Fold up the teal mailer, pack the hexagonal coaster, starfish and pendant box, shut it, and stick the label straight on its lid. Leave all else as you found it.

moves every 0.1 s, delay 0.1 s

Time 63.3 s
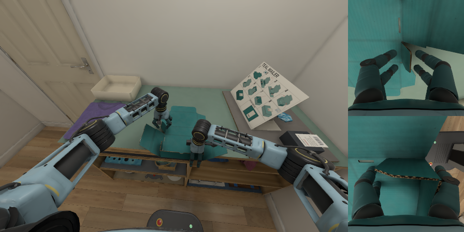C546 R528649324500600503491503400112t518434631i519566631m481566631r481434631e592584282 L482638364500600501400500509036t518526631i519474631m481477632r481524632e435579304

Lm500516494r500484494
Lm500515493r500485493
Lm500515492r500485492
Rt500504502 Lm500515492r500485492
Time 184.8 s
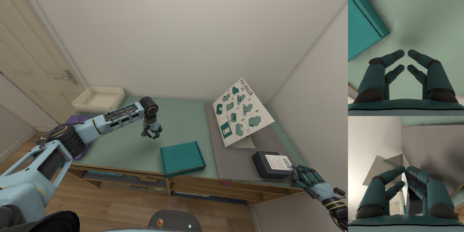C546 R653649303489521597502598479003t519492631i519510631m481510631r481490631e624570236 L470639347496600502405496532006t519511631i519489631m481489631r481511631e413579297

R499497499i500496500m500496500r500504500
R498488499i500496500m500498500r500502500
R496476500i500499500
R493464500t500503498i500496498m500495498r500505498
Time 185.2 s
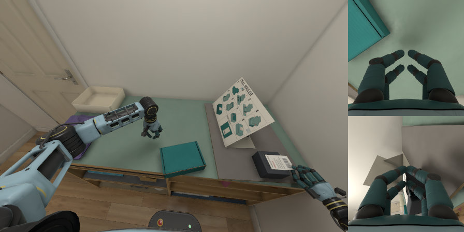C546 R653648303489521597502598479000t519494631i519508631m481508631r481492631e625569235 L470639347496600502405496532006t519511631i519489631m481489631r481511631e413579297

R489456499m500495498
R481454497500501500500t500504499i500495498m500494498
R470455495500501499500t500504499i500495498m500495498
R456462493500502499500
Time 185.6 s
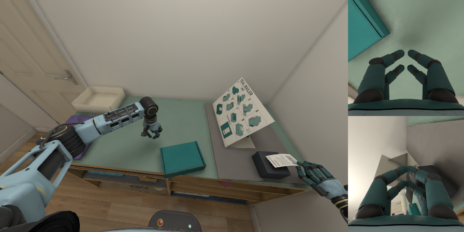C546 R649635303491522597502598478000t519495631i519508631m481507631r481493631e627557226 L470639347496600502405496532006t519511631i519489631m481489631r481511631e413579297

R444470493500503498500
R434480495500504498500
R429487499500505498500
R426493503500506498500t500503498
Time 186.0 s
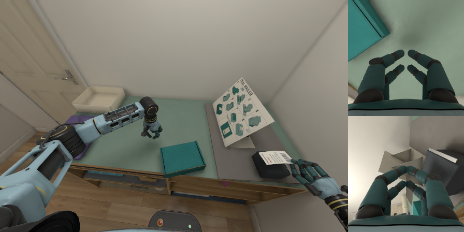C546 R632625301496522597503597478000t519495631i519508631m481507631r481493631e625546213 L470639347496600502405496532006t519511631i519489631m481489631r481511631e413579297

R425497506499506498500i500496498
R425498509499506498500
R425499510499506497500t500502499
R426499513499506497500
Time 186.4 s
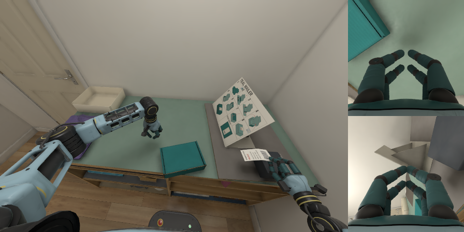C546 R608624303505523597504597477000t519496631i519508631m481507631r481493631e625546213 L470639347496600502405496532006t519511631i519489631m481489631r481511631e413579297

R427501515499506497500
R428501518499506497500
R429502520498506497500e492550572
R429501521498507497500e482552579
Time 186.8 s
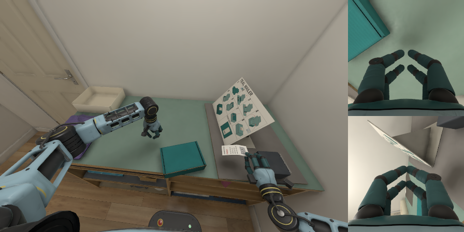C546 R584624309513523596505597476000t519495631i519508631m481507631r481493631e627558227 L470639347496600502405496532006t519511631i519489631m481489631r481511631e413579297

R429501522498507497500e469552582
R429501522499507497500e457552577
R429502523499506498500e447549569
R429502524499506498500e440545560
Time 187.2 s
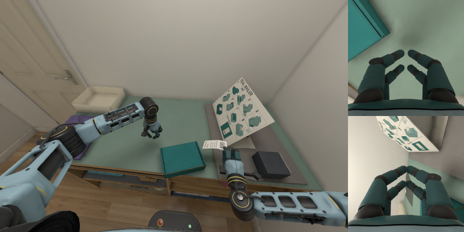C546 R561625316521524595506596474000t519495631i519508631m481507631r481493631e619576253 L470639347496600502405496532006t519511631i519489631m481489631r481511631e413579297

R429502525499506498500t500502499i500497498e434540552
R430503525499506498500
R430503526499506498500
R430503526499506498500
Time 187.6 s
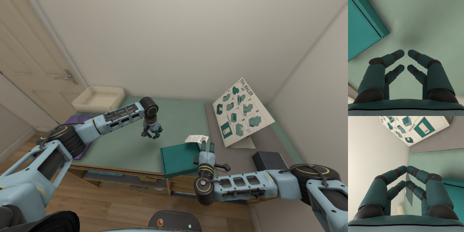C546 R539627325529524592507596473000t519495631i519508630m481507631r481493631e598590271 L470639347496600502405496532006t519511631i519489631m481489631r481511631e413579297

R431503526499506498500
R431504526499505498500
R435503525499505499500
R454502517
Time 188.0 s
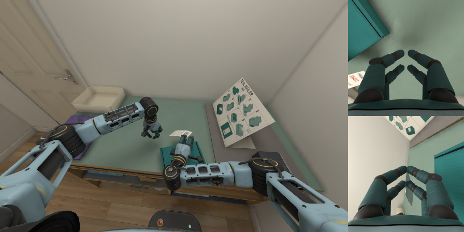C546 R513628335538524589508595471000t519495630i519508630m481507631r481493631e566598280 L470639347496600502405496532006t519511631i519489631m481489631r481511631e414579296

R476500508
R493500502
hold
hold
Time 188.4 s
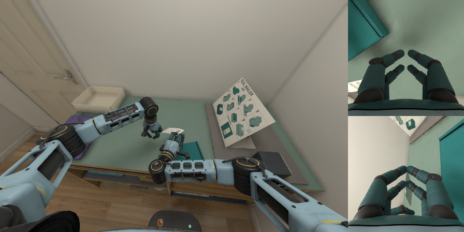C546 R507629337539525589507595470000t519495630i519508630m481507631r481493631e560598280 L470639347496600502405496532006t519511631i519489631m481489631r481511631e414579297

hold
hold
hold
R502500499
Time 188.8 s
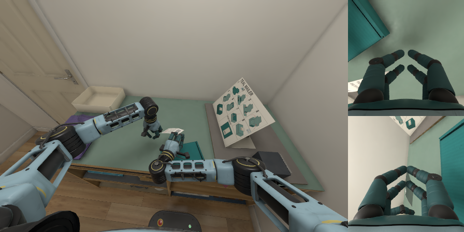C546 R507629337539525589507595470000t519495630i519508630m481507631r481493631e560598280 L470639347497600502405496532006t519511631i519489631m481489631r481511631e414579296

hold
hold
hold
hold
hold
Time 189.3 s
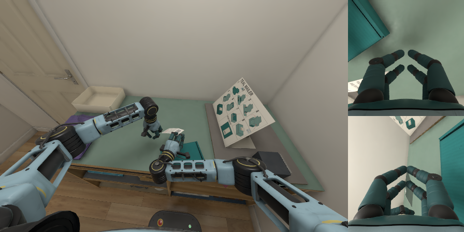C546 R507629338539525589507595470000t519495630i519508630m481507631r481493631e560598280 L470639347496600502405496532006t519511631i519489631m481489631r481511631e414579296

R501499499
B500501498
B499502497
B499503495
L500499498 B499504494
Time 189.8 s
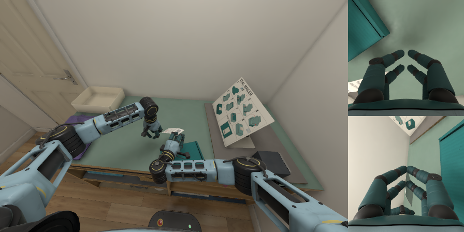C546 R507629337539525589507595470000t519495630i519508630m481507631r481493631e560598280 L470639347496600502405496532006t519511631i519489631m481489631r481511631e413579296

B498505493
B498506492
B498506491
B498507490
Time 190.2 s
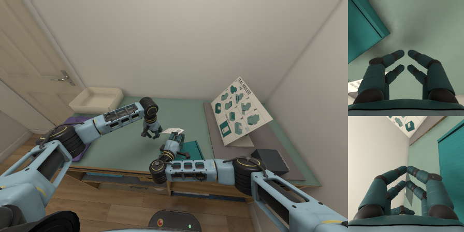C546 R507629338539525589507595470000t519495630i519508630m481507631r481493631e560598280 L470639347496600502405496532006t519511631i519489631m481489631r481511631e413579296

B497508489
B497508488
B497508487
Rt500501499 B497509486
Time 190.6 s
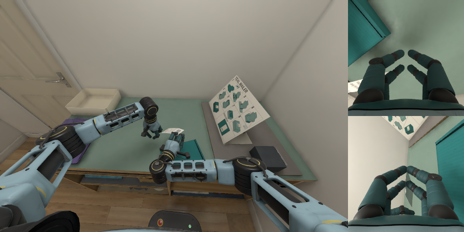C546 R507629338539525589507595470000t519495630i519508630m481507631r481493631e560598280 L470639347497600502405496532006t519511631i519489631m481489631r481511631e414579296

B497510485
B497510485
B497510485
B497511485
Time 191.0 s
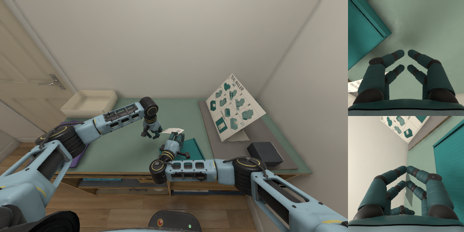C546 R507629338539525589507595470000t519495630i519508630m481507631r481493631e560598281 L470639347496600502405496532006t519511631i519489631m481489631r481511631e414579296

B497511484
B496511484
Rt500502499 B496511484
B496511484
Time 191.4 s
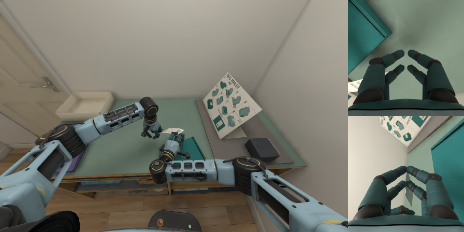C546 R507629338539525589507595470000t519495630i519508630m481507631r481493631e560598280 L470639347496600502405496532006t519511631i519489631m481489631r481511631e414579296

B497510484
B497510485
B497510485
B497510486
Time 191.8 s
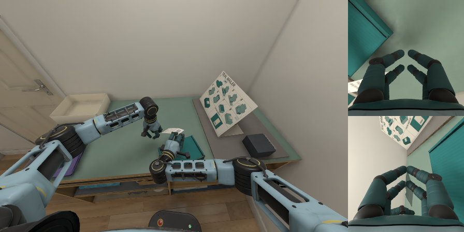C546 R507629338539525589507595470000t519495630i519508630m481507631r481493631e560598281 L470639347496600502405496532006t519511631i519489631m481489631r481511631e414579296

B497509486
B497509487
B497508488
B498507489
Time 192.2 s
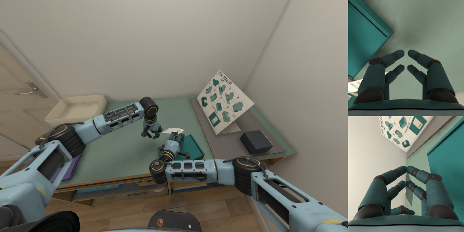C546 R507629338539525589507595470000t519495630i519508630m481507631r481493631e560598281 L470639347496600502405496532006t519511631i519489631m481489631r481511631e414579296

B498507490
B498506491
B498505492
B499504493
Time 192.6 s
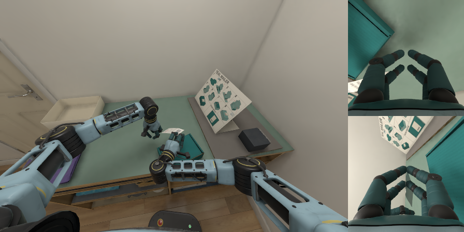C546 R507629338539525589507595470000t519495630i519508630m481507631r481493631e560598280 L470639347497600502405496532006t519511631i519489631m481489631r481511631e414579296

B499504495
B499503496
hold
B500501498
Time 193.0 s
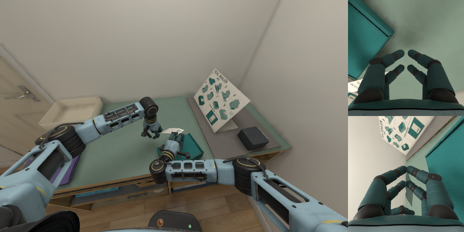C546 R507629338539525589507595470000t519495630i519508630m481507631r481493631e560598280 L470639347497600502405496532006t519511631i519489631m481489631r481511631e414579296

hold
B499501499
B499502498
B499503496
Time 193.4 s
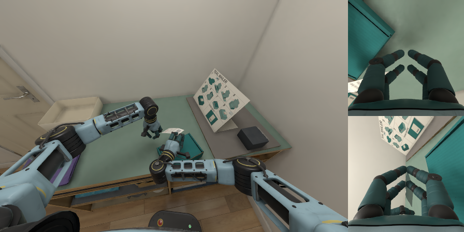C546 R507629337539525589507595470000t519495630i519508630m481507631r481493631e560598280 L470639347496600502405496532006t519511631i519489631m481489631r481511631e413579296

Ri500496499 B499504494
B499504493
B498505492
B498506492
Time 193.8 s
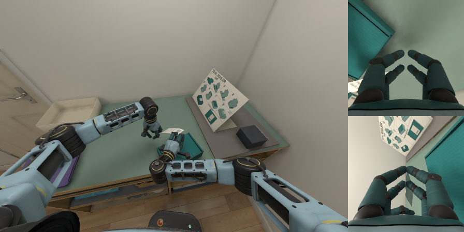C546 R507629338539525589507595470000t519495630i519508630m481507631r481493631e560598280 L470639347497600502405496532006t519511631i519489631m481489631r481511631e414579296

B498507490
B498507489
B497508488
B497509487
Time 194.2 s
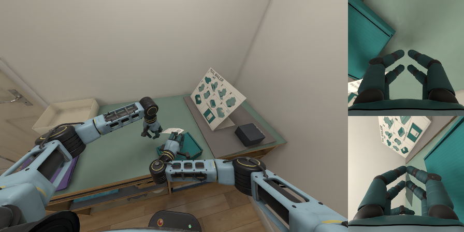C546 R507629338539525589507595470000t519495630i519508630m481507631r481493631e560598280 L470639347496600502405496532006t519511631i519489631m481489631r481511631e413579296

B497509486
B497510486
Ri500497499 B497510485
B497510485
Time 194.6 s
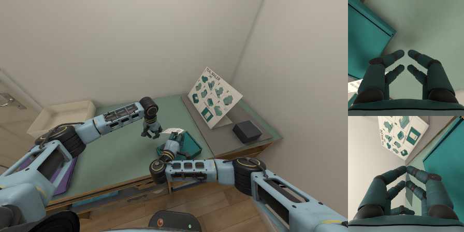C546 R507629338539525589507595470000t519495630i519508630m481507631r481493631e560598281 L470639347496600502405496532006t519511631i519489631m481489631r481511631e413579296

B496510485
B496511484
B497511484
B497511484
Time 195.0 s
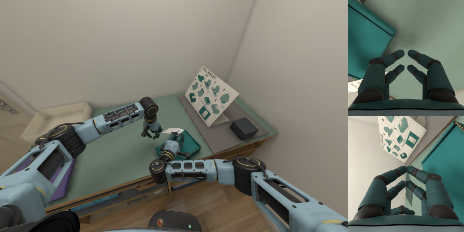C546 R507629338539525589507595470000t519495630i519508630m481507631r481493631e560598281 L470639347496600502405496532006t519511631i519489631m481489631r481511631e413579296

B496511484
B496510484
B497510485
B497510486
